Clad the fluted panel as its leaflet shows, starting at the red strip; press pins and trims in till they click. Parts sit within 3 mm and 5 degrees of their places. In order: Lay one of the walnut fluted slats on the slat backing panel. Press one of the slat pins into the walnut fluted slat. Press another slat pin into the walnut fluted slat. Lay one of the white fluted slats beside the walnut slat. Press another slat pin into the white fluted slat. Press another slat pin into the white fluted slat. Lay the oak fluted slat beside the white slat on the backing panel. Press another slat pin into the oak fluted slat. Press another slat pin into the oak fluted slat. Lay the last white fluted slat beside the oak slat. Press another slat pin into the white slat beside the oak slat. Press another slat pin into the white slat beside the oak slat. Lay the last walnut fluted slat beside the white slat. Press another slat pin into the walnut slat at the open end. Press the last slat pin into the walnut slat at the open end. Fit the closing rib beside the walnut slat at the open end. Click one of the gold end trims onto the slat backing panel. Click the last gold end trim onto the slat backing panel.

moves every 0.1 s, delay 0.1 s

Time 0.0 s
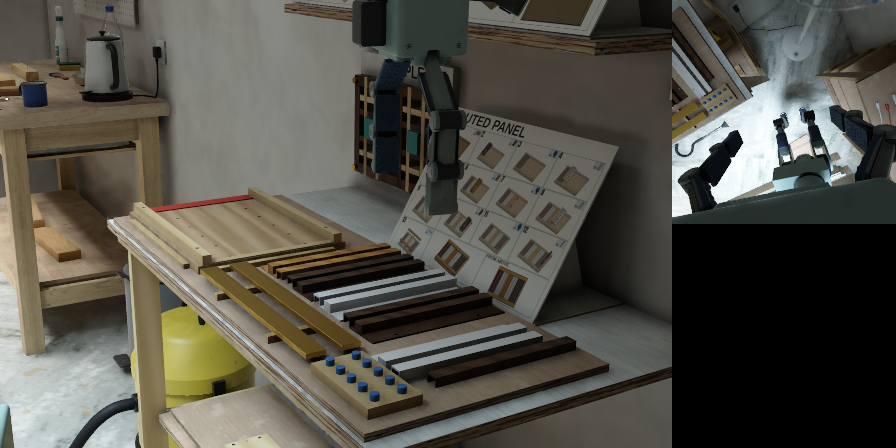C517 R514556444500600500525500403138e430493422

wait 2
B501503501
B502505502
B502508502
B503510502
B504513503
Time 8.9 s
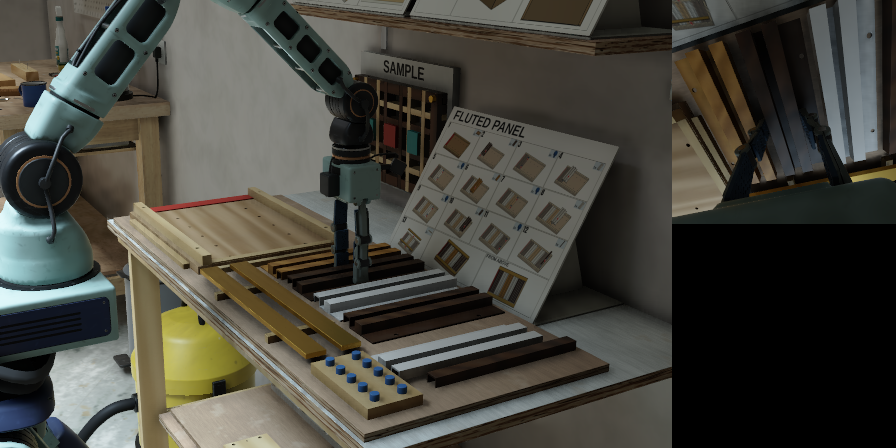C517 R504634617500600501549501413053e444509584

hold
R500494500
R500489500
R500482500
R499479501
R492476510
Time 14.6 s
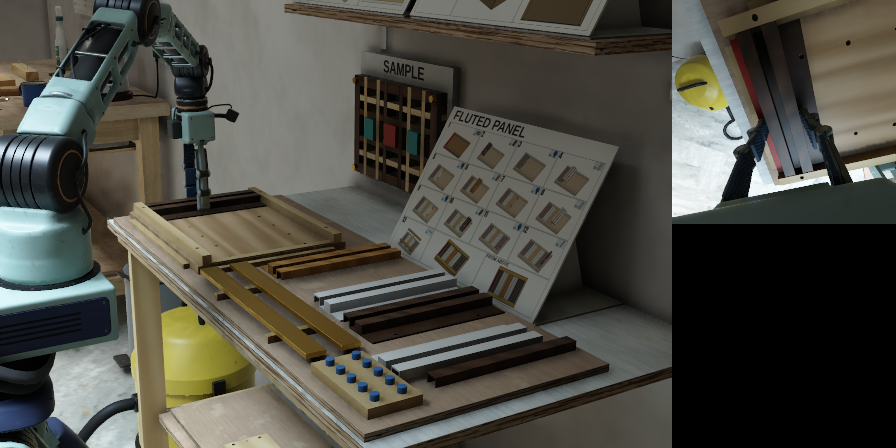C517 R426630715501600500549499413057e412532633

R500497500
R500493500
R500489500
R500485500
R503484492500500500463
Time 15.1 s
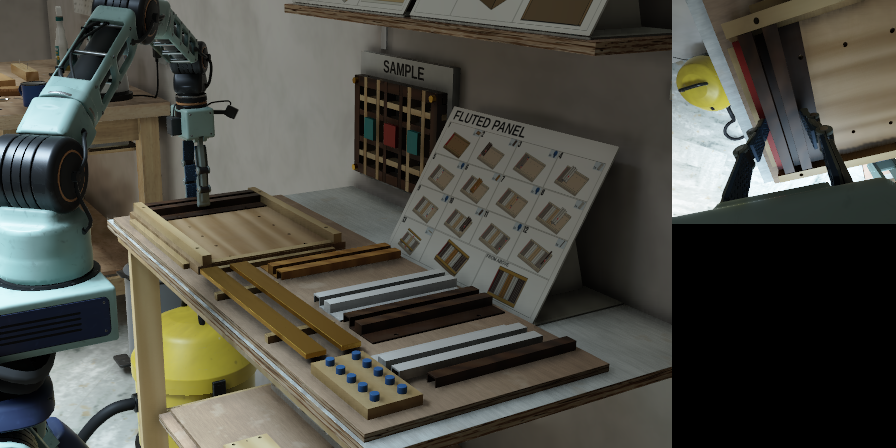C517 R426628715502600500549499413057e411531633

R508485478
R514488464500498501500
R519493454500495501500
R520497449499492500500
R520499448499489500500
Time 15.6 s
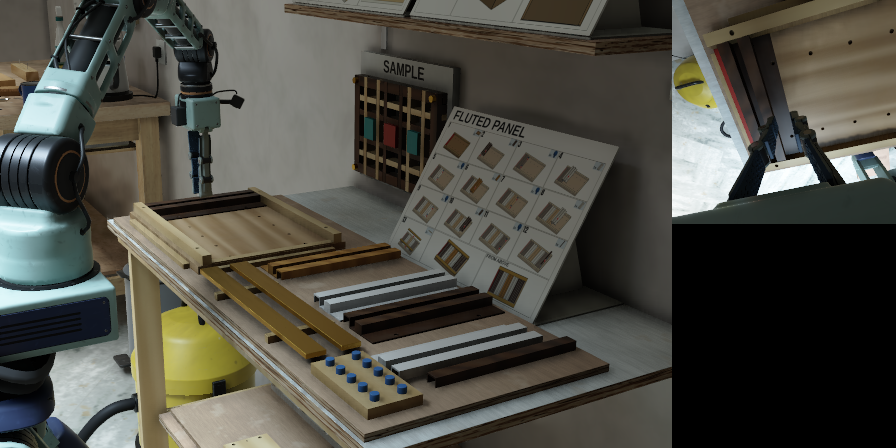C517 R431621701501600501552500415020e414518621

R520500448499487500500
R521500446499486500500
R520499446499485501500
R520499447499485501500
R521500448499486500500
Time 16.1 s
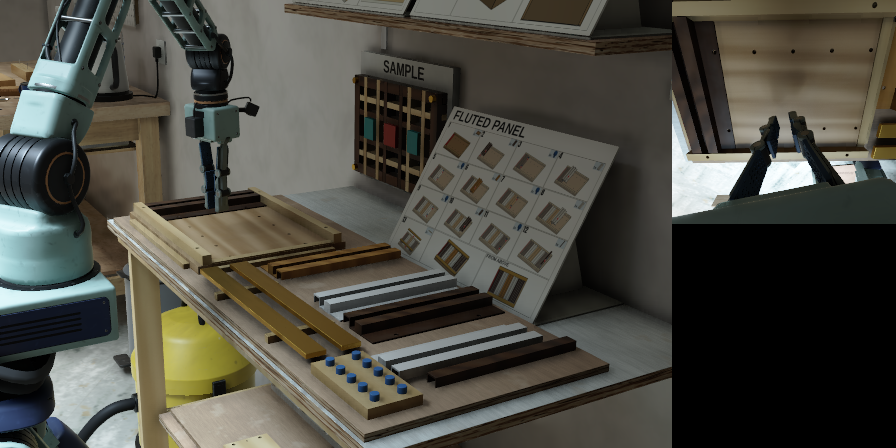C517 R443621669501600501573500432020e417502598

R520500448499486500500
R520500448499486500500
R521500447499486500500
R521500447499485501500
R520500448499485501500
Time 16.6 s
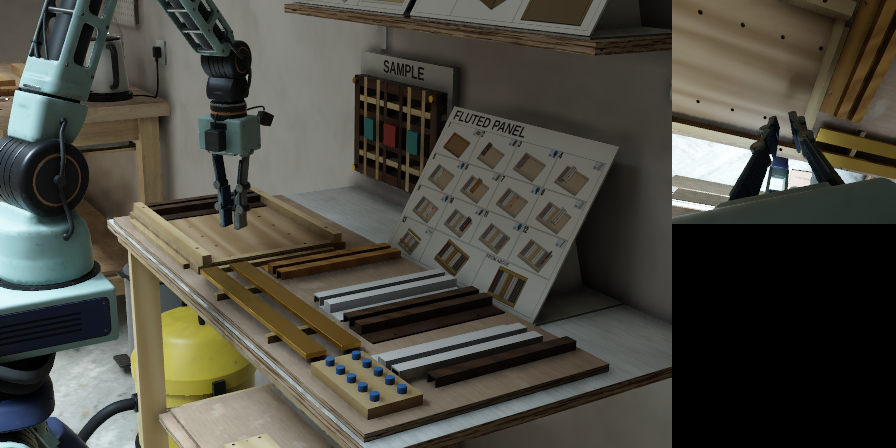C517 R453621641501600501589500454020e416495581

R520500447499486500500
R520499447499486500500
R520500448499485500500
R521500448499485500500
R520500448499486500500
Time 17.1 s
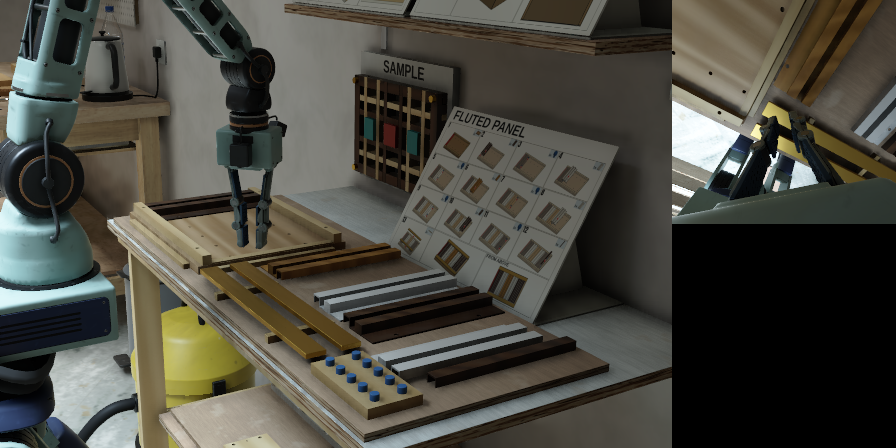C517 R464621612500600501598500480020e413492570

R520500447499485499500
R521500447499485499500
R520500447499485500500
R521500447499485500500
R521500447499485500500
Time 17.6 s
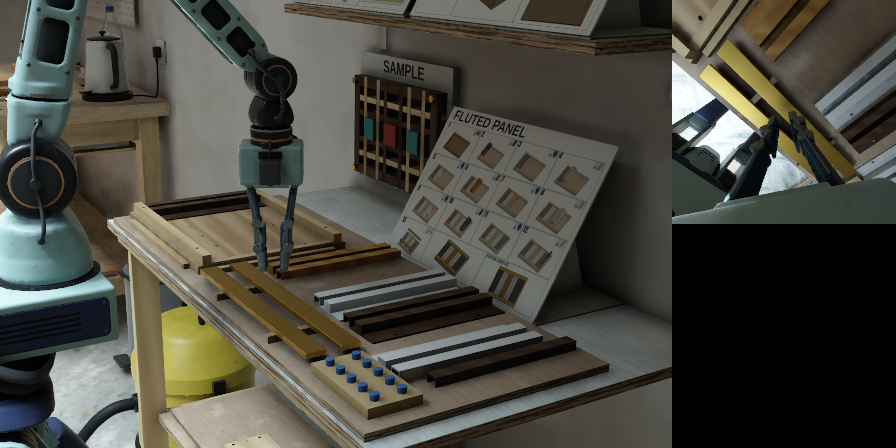C517 R475621583500600501600500507020e414492563

R520500448499486500500
R520500448499486500500
R520500447499485499500
R520500447499485499500
R520500447499487499500
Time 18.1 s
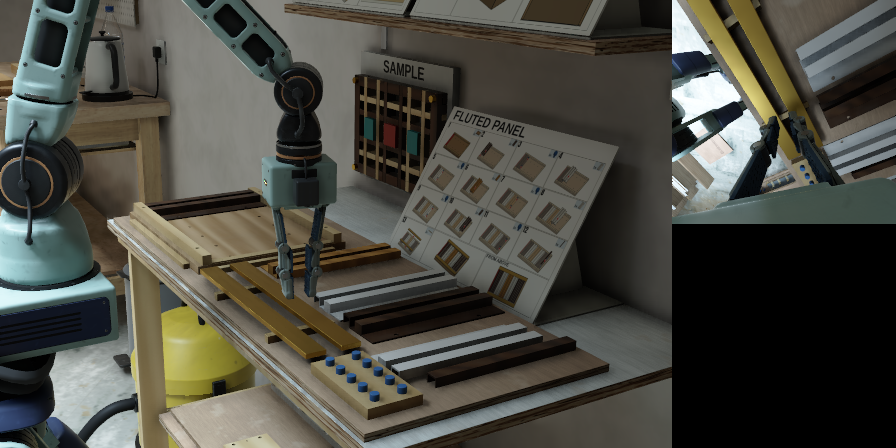C517 R485621558500600501595500531020e419493559

R521501447499488500500
R519503452499491500500
R516505458499495499500
R512506468499497499500
R507507481
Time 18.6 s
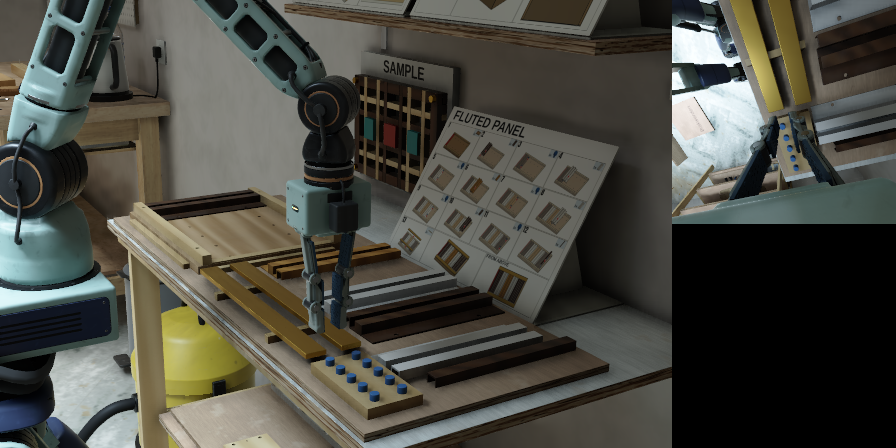C517 R495622531499600501587500549020e430497551

R504507491
hold
R500501500
hold
R500501500
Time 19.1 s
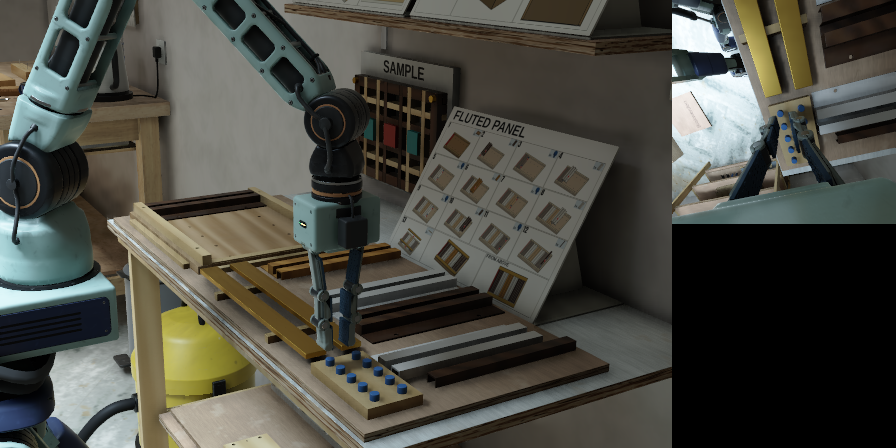C517 R497625525500600500587500550020e433499548

hold
hold
hold
R498504501
R496510502
R495514502
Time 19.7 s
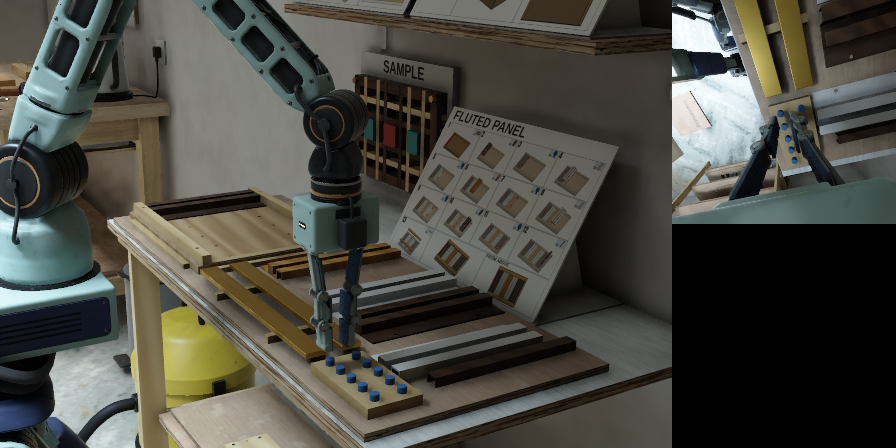C517 R496626526500600500587500550020e434499548

R497513502500501500500
R498510501
R499507500
hold
R500501500
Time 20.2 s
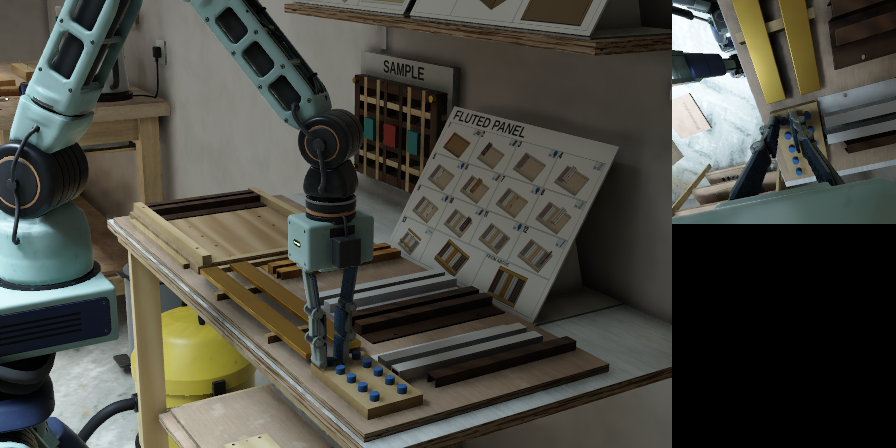C517 R495631526500600500587500549020e436501548

R500500500500500500480
hold
hold
hold
hold
